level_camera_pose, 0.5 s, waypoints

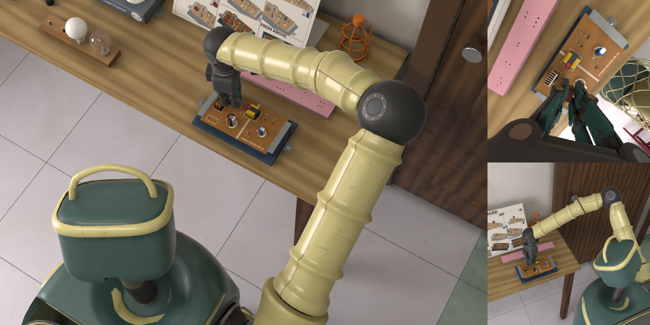R -104 1448 842, 1 100 -1, -20 0 -98, 11. Camera 2360, -4 91 42, 100 5 0
R474862460501600499480500402011

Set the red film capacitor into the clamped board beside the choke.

R460872456501600500449500414000
